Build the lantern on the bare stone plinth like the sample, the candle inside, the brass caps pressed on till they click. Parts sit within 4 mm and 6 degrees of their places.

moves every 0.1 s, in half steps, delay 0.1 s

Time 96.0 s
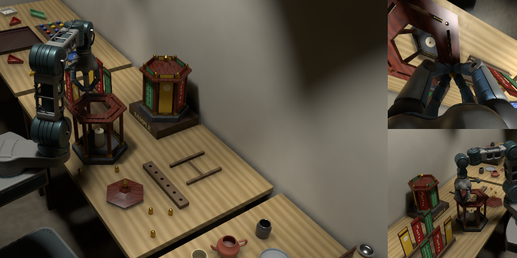C537 R407755640500600500473500596010t500487657i514500657m500515657r485500658e395685569

Rt500525484i461501469r540501467
Ri461501469r540501467
Ri461501468r540501466
Ri461501468r540501466
Ri461501468r540501466
Ri461501469r540501467
Ri461501469r540501467
R500504498i461501469r540501467
R500512498i461501469r540501467
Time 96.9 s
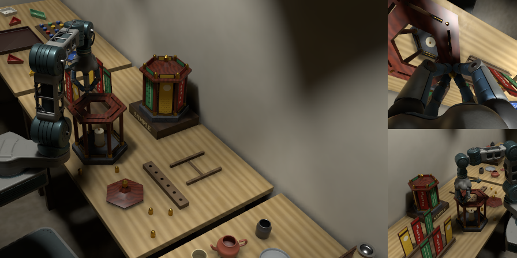C537 R407755640500600500473500596010t500487657i514500657m500515657r486500657e395685569

R500516500i461501468r540501466
R500516502i461501468r540501466
R500512500i461501468r540501466
Ri461502468r540501466
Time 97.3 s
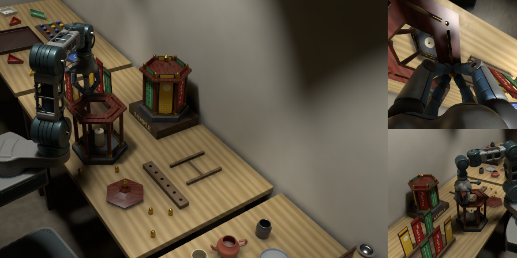C537 R407758640500600500473500596010t500487657i514500657m500515657r486500657e395685569

Ri461502468r540501466
Ri461502468r540502466
Ri461502468r540502466
R500502500i461502468r540502466
R500512500i461502468r540502466
R500524500i461502468r540502466
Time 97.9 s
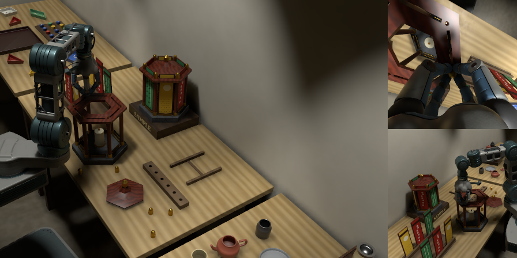C537 R407759640500600500473500596010t500487657i514500657m500515657r486500657e395685569

R500530500i461502468r540502466
R500536500i461502469r540502467
R502536500t500527482m500460469r539500469
R502532500
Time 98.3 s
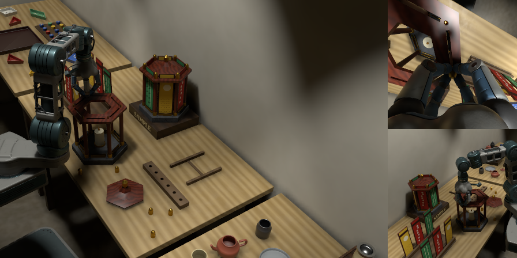C537 R407760640500600502473499596010t500487657i514500657m500515657r485500657e395685569

R501522498
R502510500
R501500498
R503494497
